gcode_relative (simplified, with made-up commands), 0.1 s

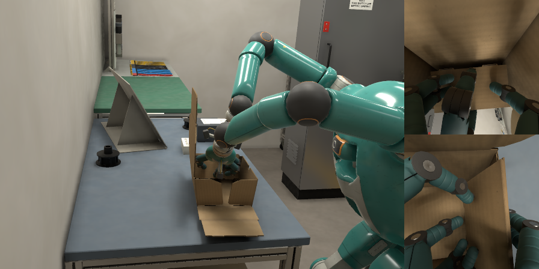R 530 -88 36, 29 -1 -96, -3 -100 0, 46, tips 0 -23 136, 12 40 142, -12 40 141. L 528 -83 52, 1 -69 -72, 99 -10 11, 60, tips 0 39 137, 12 -38 139, -12 -38 138. Base. Camera 696 1137 566, -9 -95 -31, -100 8 5

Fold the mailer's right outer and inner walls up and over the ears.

T1 G91 G1 X0.0 Y0.0 Z0.0 A0.0 B0.0 C0.0 S28.4
T2 G91 G1 X0.0 Y0.2 Z-5.5 A0.0 B0.0 C0.0 S62.5
